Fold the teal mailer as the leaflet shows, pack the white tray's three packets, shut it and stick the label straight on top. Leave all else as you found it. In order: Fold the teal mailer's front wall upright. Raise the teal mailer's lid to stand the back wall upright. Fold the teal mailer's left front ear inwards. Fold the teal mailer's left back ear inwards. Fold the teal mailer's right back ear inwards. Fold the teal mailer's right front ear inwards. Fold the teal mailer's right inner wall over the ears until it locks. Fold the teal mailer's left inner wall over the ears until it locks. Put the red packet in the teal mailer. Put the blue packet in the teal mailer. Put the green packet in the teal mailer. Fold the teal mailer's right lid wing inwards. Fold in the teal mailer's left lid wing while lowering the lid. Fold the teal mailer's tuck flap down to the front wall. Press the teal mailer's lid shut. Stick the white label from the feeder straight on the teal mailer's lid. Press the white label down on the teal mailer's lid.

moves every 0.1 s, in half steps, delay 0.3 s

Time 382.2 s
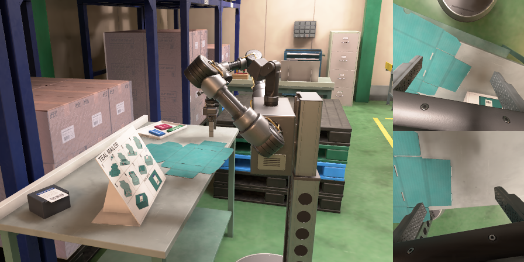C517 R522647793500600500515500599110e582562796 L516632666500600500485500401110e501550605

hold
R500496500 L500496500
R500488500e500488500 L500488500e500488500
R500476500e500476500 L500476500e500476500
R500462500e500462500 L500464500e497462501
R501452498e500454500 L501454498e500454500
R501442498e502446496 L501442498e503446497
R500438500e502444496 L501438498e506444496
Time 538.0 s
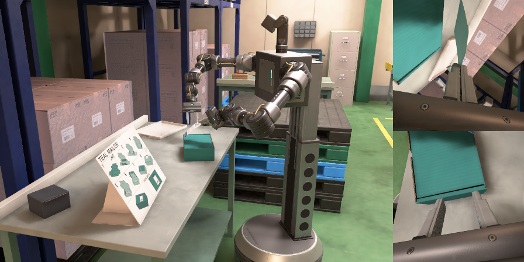C517 R491652774503582443400500495044e512572867 L503642742425539553453412497000e567618639

hold
hold
R500504478 L498512504
R502510453 L500526506500502500500
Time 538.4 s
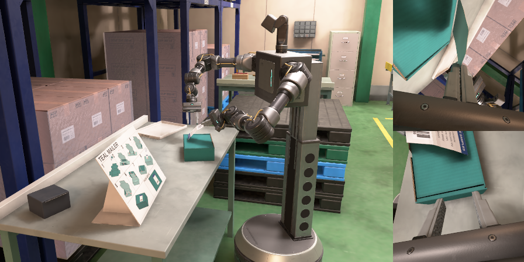C517 R491652774503582443400500495044e512572867 L505644745425538553453412497000e567621641

R503516424 L507544505499502497500
R503520408 L514552502500502494500
R503522398 L523558503500500489500
R503524402499502502500e475520412 L523558503500500489500
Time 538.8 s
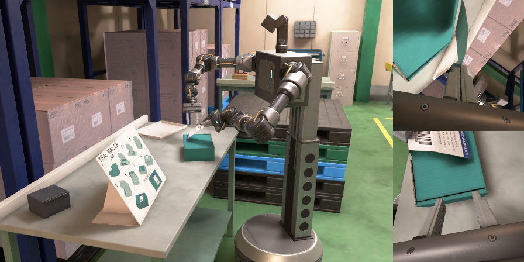C517 R492653769504582443400500494044e510574861 L505647746425538554453412497000e569623642

R504524422 L518550503499500491500
R503526445 L513540501500500494500e507508503
R501526461 L506524500e504500502
R501530470 Le502498501
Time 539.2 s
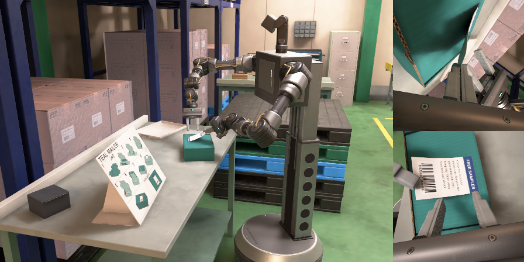C517 R492658751503582443400500495044e505578845 L509658746428543554448415498000e572628643

R501528477
R501522481 L500500500501500498516
R501512487 L496494500
L492488499
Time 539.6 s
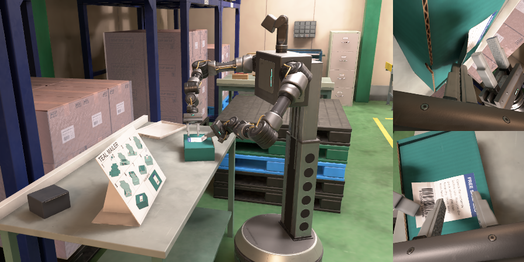C517 R493663743503582443400500495044e504582839 L510662746428544554446416497000e573628643

L493488501500500500500
L499494502
L514498502
L530498500
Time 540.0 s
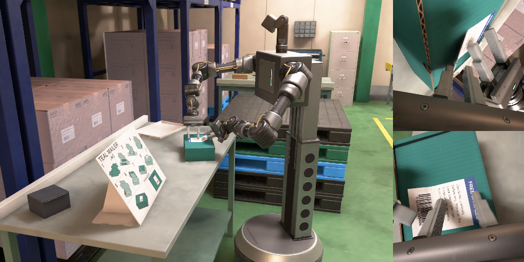C517 R493665741502582442400499495044e504583837 L509661746429544554446416497016e571627643

L541500500
L541500500
L528500501
hold
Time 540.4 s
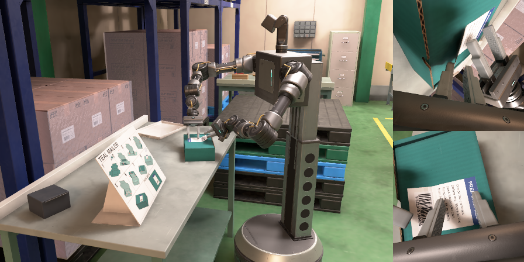C517 R493665741502582442400499495044e504583837 L513660746429544554446416497016e574629643

hold
hold
hold
hold
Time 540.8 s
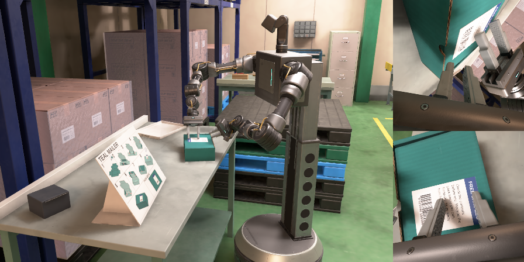C517 R493665741502582442400499495044e504583837 L517660747429544554446416497016e577631643

R513488501 L501496477502504496500
R528474501 L503494451505506493500
R549478501 L502490421507508488500
R562498502 L506486407508510486540
R550518503 L497482397508510481540e520392413
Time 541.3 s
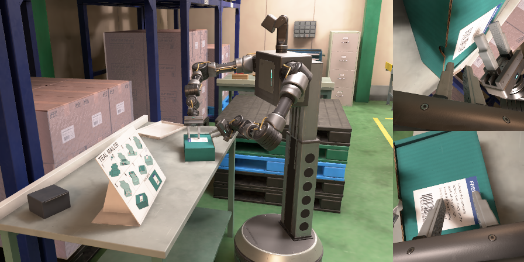C517 R495662741502582442400500495044e504582838 L517660741431545556444418497016e577627638

R523526503 L490482397506508479540e520392426
R504520502 L480480397504504474537
R497506501 L477480398502504473500
R500476504 L474478399502502473500
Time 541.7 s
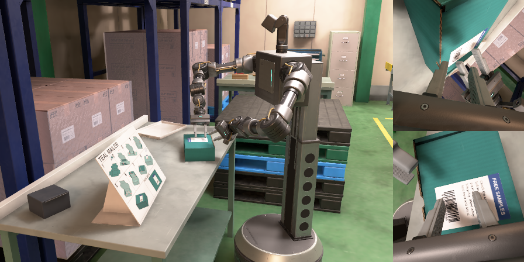C517 R503665742502582443400500495044e505584840 L517657723440550562434425496055e581609623

R498452514501500498526 L476480401502502473500
R496440548500500500500e504450554 L479480414503502477500
R491450589 L485484431503502482500
R491462617 L493490460
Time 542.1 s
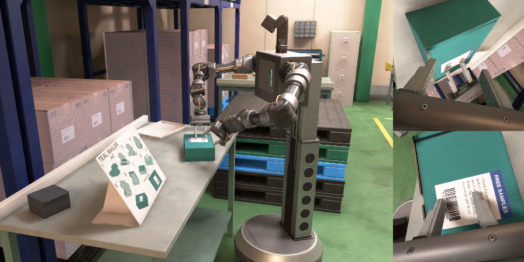C517 R503661742503582443400500495045e505582841 L513653706449557564423436496070e586594615

R489470627 L495496485500500496500
R491474628e543472613
R489474621e549472607 L499500502
R492478605e545474590
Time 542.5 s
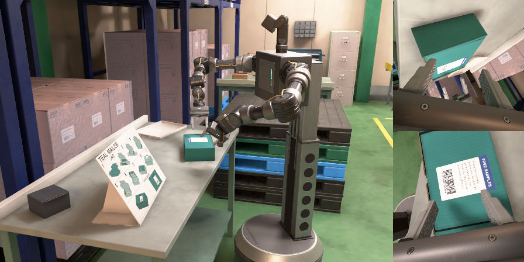C517 R501653764502582443400500496070e509575859 L511651697454561565418443496070e588589612

R492482583
R497492550
hold
hold
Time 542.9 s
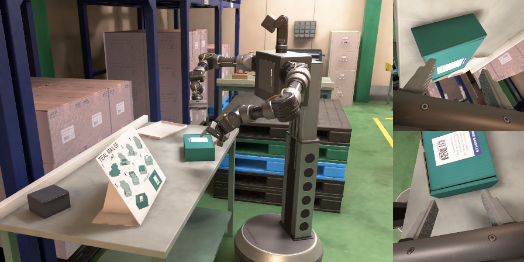C517 R499649781502582442400500495070e517571877 L511651697454561565418443496070e588589612

hold
hold
hold
hold
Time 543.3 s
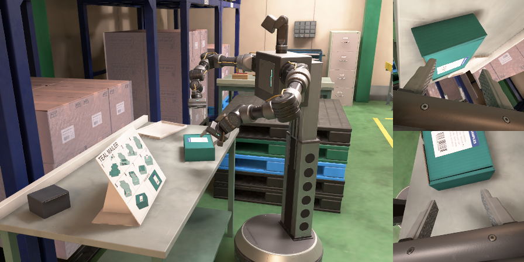C517 R499648784503582443400500495070e519570879 L511651697454561565418442496070e588589612

hold
hold
hold
hold
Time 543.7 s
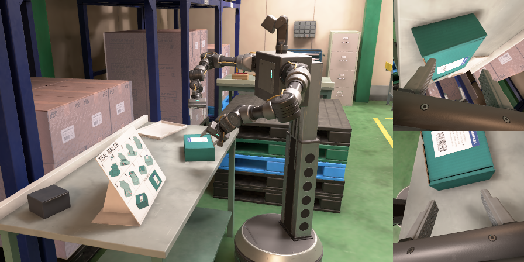C517 R499648784503582443400500495070e519570879 L511651697454561565418442496070e588589612

hold
hold
hold
hold
hold
